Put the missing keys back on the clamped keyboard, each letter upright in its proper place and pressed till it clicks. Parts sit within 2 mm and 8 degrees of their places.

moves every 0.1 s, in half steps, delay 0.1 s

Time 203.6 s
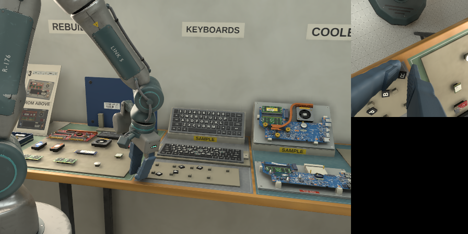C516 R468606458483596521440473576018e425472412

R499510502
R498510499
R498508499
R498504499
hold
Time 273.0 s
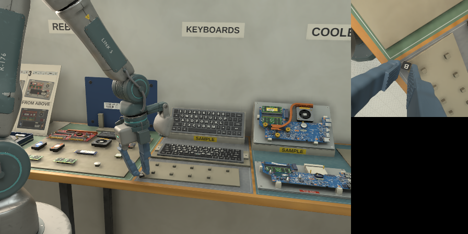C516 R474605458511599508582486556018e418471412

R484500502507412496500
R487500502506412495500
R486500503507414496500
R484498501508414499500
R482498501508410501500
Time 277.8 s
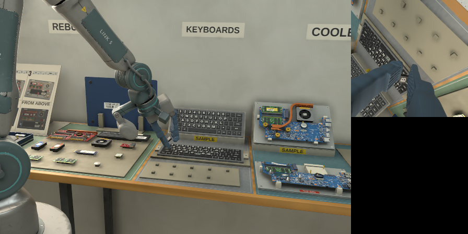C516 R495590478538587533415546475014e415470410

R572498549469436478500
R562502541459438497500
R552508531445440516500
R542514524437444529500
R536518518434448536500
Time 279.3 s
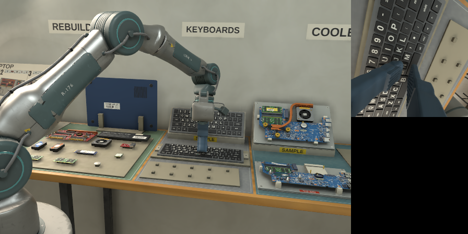C516 R520603494496595469487469406014e458506452

R498502500
R498504500
R498506500
R498506498
R498506498
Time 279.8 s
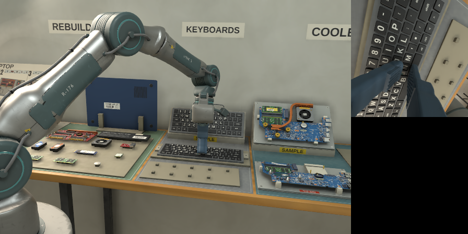C516 R520605494496595469487469406014e458506453

hold
hold
hold
R498496500500500500504
hold
R498498498
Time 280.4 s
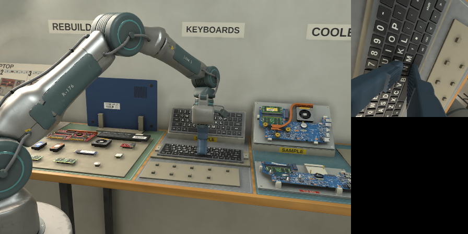C516 R520605494495595469487469406016e459506453

hold
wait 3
R498496500
R498492500502500498500
R499490506511498488500
R499490510522496481500
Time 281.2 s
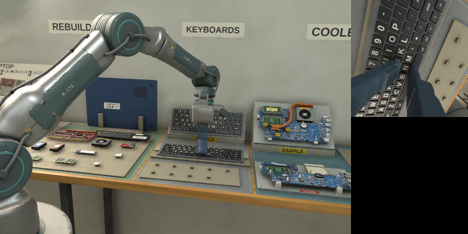C516 R520605494497596471486471405018e457504451

R500490512523496479500
R501494510520496481500
R501500508511498489500
R498506502
R498512500
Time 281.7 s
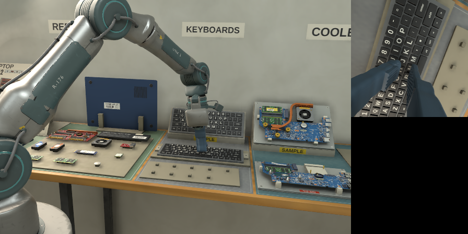C516 R520604497512598486486487402018e452496447

R498512498
R498510498
hold
R498500498
R498490498
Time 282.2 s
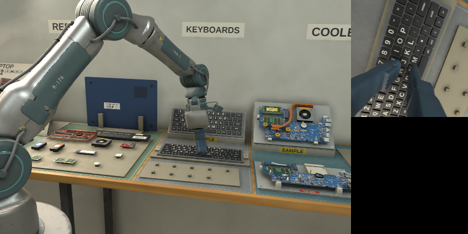C516 R520605497512598486486488402018e452497447

R498482498
R498476498
R498482498
hold
hold
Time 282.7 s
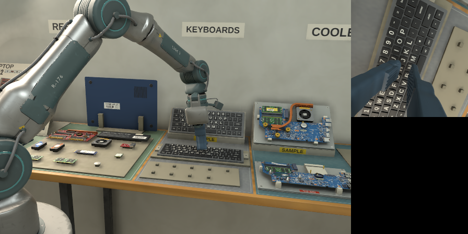C516 R520602497512598486486488402018e451495446

hold
R499480494504498500540
R503458488510498499540
R507438471524498495540
R513430456537496490540
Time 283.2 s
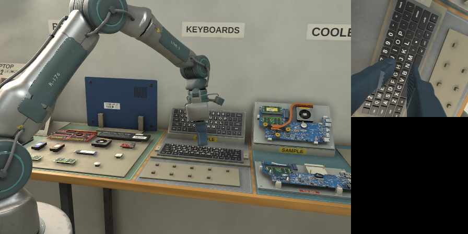C516 R521595494514599495487496401053e448490439

R516428446544494483537
R517438443542496479500
R516456454531498478500
R512472468520500481500
R505486483509502491500
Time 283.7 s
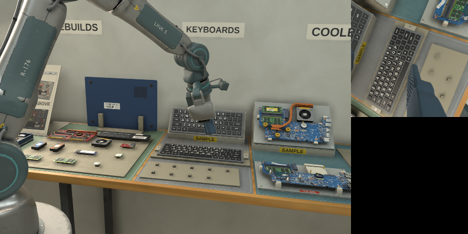C516 R526581482529592526492529405090e436477421

hold
R498498500500500500500
hold
hold
hold
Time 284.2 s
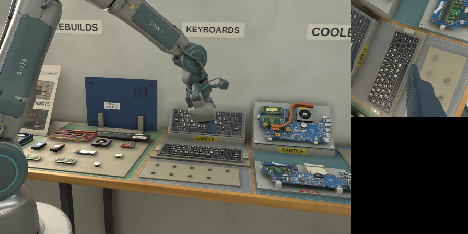C516 R526581481532591528492531405090e434476418

hold
hold
hold
hold
hold
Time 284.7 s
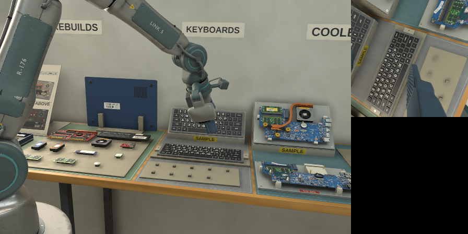C516 R526581481532591528492531405090e434476418

done
